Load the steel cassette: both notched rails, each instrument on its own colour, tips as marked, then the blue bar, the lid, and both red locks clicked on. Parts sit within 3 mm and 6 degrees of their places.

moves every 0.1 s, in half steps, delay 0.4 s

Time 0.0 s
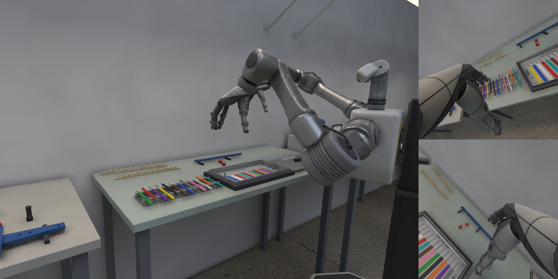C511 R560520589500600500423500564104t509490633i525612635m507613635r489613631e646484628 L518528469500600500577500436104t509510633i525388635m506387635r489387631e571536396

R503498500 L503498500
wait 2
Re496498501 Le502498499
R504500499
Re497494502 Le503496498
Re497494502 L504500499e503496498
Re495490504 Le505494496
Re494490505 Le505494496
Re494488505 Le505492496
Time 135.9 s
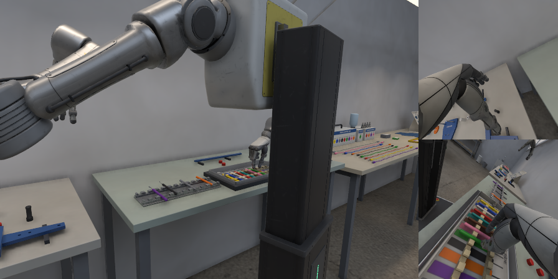C511 R559586557493600496416492446010t516535635i517574638m507547572r489545563e608457570 L388519446500600500576500435104t509510633i525388635m506387635r489387631e415510351

R402498437498498501500m500500502
R405498438m500500502r500500501
R405496440
R403498442
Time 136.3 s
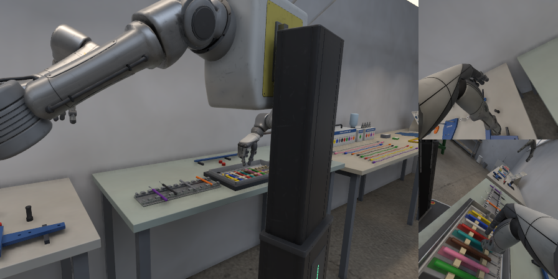C511 R542582547494600496417493445005t516536635i517567636m507547578r489544570e608457570 L388520446500600500576500435104t509510633i525388635m506387635r489387631e415510351

R401498443501500502500
R401498443
R403498442
R403498439
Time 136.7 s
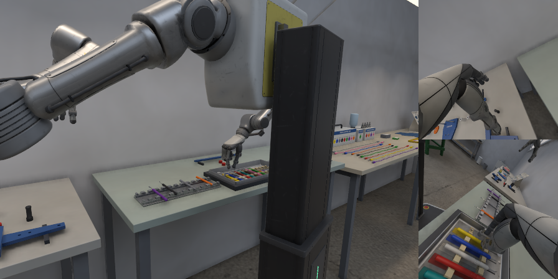C511 R523582534494600495417493445005t516536635i517566636m507547580r489544571e608473570 L388519446500600500576500435104t509510633i525388635m506387635r489387631e415510351

R405498440501498502500
R405496440
R403496442
R403498442
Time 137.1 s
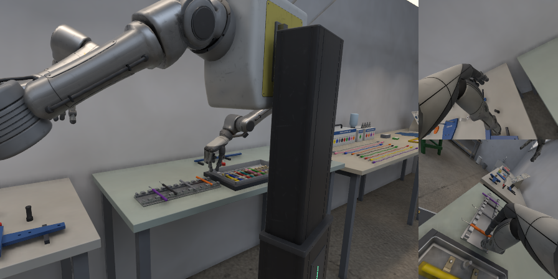C511 R502582522494600496417493444005t516536635i517566636m507547580r489543571e599493569 L388520446500600500576500435104t509510633i525388635m506387635r489387631e415510351

R405498440498498501500
R406500442
R410506444
R422512449
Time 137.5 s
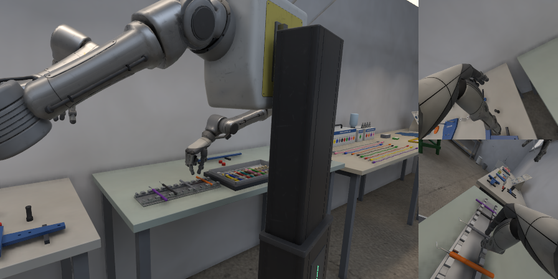C511 R482582510494600496418493444005t516536635i517566636m507547580r489543571e583510566 L388520446500600500576500435104t509510633i525388635m506387635r489387631e415510351

R451520467
R479526486
R498520497
R503510500
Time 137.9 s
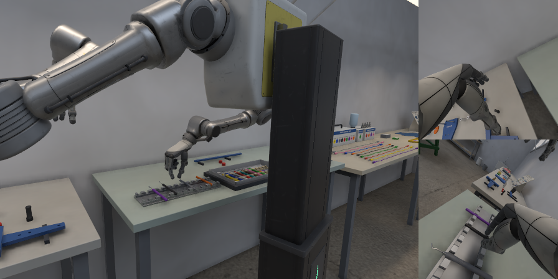C511 R463583498494600495418493443005t516536635i517566636m507547580r489544571e562521561 L388520446500600500576500435104t509510633i525388635m506387635r489387631e415510351

hold
hold
hold
hold
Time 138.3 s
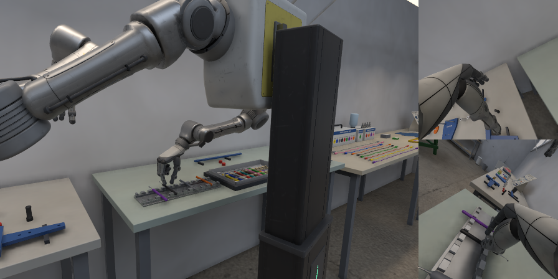C511 R458587495494600495418493443005t516536635i517566636m507547580r489544571e555526557 L388520445500600500576500435104t509510633i525388635m506387635r489387631e415510351

hold
R504498502
R505498503
hold
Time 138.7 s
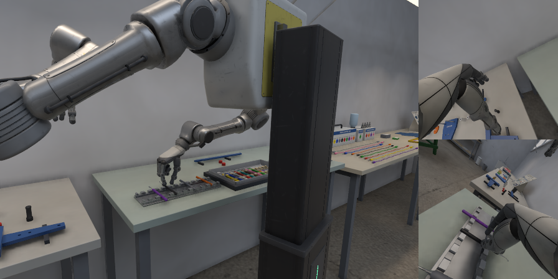C511 R458588495494600495418492443005t516536635i517566636m507547580r489544571e555527556 L387520445500600500576500435104t509510633i525388635m506387635r489387631e415510351

hold
hold
R504512502
R508524504500502500500
R508530504
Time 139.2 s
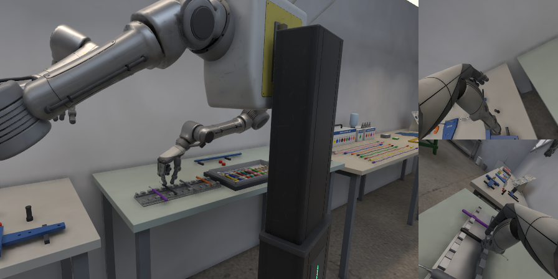C511 R458588495494600495418492443005t516536635i517566636m507547580r489544571e556526557 L388520446500600500576500435104t509510633i525388635m506387635r489387631e415510351

R504528502
R503518500
hold
hold
R502498499t500503500i500498500
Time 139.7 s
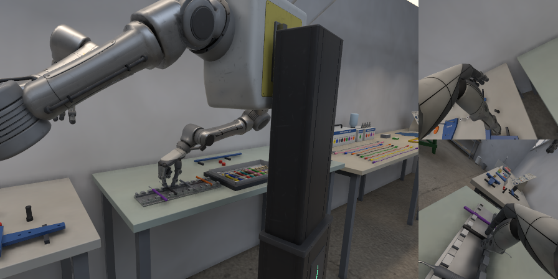C511 R459592496494600495418492444005t516536635i517566636m507547580r489544571e557528555 L388520446500600500576500435104t509510633i525388635m506387635r489387631e415510351

Rt501506500i501494500
hold
Rt501506500i500499500
Rt500502499i500496499
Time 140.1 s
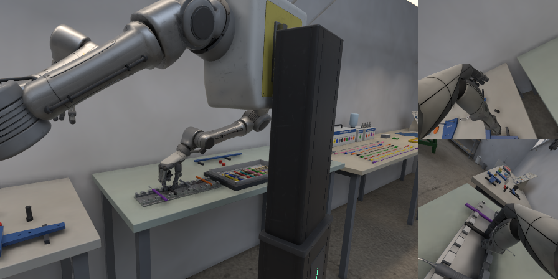C511 R459594496494600495418492444004t516536635i517566636m507547580r489544571e557529554 L388520445500600500576500435104t509510633i525388635m506387635r489387631e415510351

Rt500506498i501491498m500500498r500500499
Ri502490497m500500496r500500497
Rt500506498
Rt500506498i501492497m500500497r500500497
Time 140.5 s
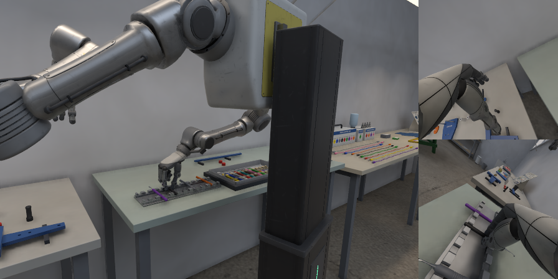C511 R459594496494600495418492444000t517541635i517564636m507547580r489544571e557529554 L388520445500600500576500435104t509510633i525388635m506387635r489387631e415510351

Rm500500497r500500497
Rt500506498m500500497r500500497
R503496500
R503482500t500506498m500501497r500501498
R506464501
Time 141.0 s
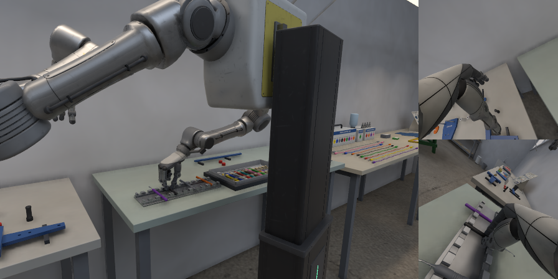C511 R458594496494600495418492444000t517541635i517563636m507547576r489544568e557529554 L387520445500600500576500435104t509510633i525388635m506387635r489387631e415510351

R516446508
R529438518
R556452535
R581478548
